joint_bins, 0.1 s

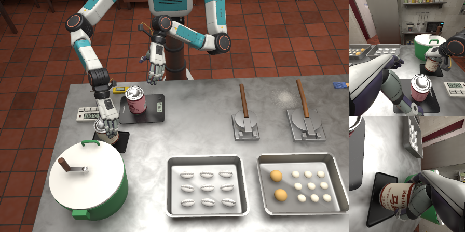R joints 65 44 -69 75 55 -49 -19, 684 -280 107, 28 -38 -88, 72 69 -7, 76, tips 16 6 123, 21 96 121, 4 97 123, -12 101 120, -29 103 97. L joints 44 9 -55 119 9 -97 95, 476 -113 220, 20 -56 -80, -94 -33 0, 93, tips 15 21 116, 21 -116 112, 4 -117 116, -12 -117 113, -28 -114 89. Torso joints 523. Camera 1419 69 1200, -58 -4 -81, 0 100 -5

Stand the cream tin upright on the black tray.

126 128 128 128 127 130 129 166 128 128 128 128 128 128 128 128 128 128 128 128 128 128 128 132 132 124 134 130 124 135 255 128 128 128 128 128 128 128 128 128 128 128 128 128 128 128 128
